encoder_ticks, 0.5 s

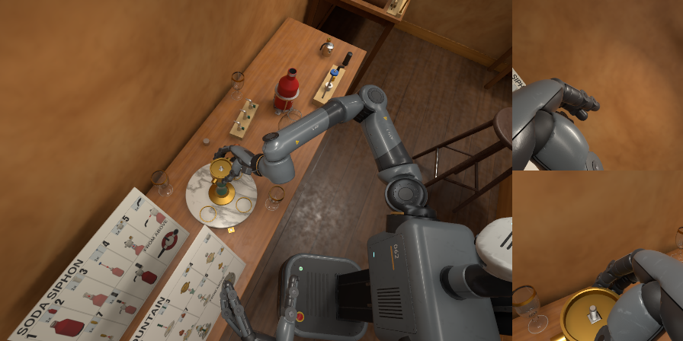R joints 60 89 -51 116 -130 76 -50, 604 -293 230, 58 25 -77, 38 -92 -1, 64, tips 16 4 124, 27 84 125, 6 85 124, -14 43 57. L joints 31 49 7 130 -114 49 -76, 477 54 495, 20 -98 7, -98 -20 -2, 96, tips 17 13 122, 29 -106 123, 6 -107 125, -18 -107 121. Torso joints 606. Base. Camera 537 85 1012, -5 -44 -90, -99 -10 10
2732,3064,1472,3372,571,2908,1477,64,16,4,124,27,84,125,6,85,124,-14,43,57,2401,2608,2125,3526,754,2609,1178,96,17,13,122,29,-106,123,6,-107,125,-18,-107,121,606,0,0,2048

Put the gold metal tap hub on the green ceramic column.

2728,3063,1469,3373,564,2903,1481,68,16,3,124,27,87,125,6,88,124,-13,42,57,2401,2608,2124,3526,753,2609,1178,96,17,13,122,29,-106,124,6,-107,125,-18,-107,121,606,0,0,2048
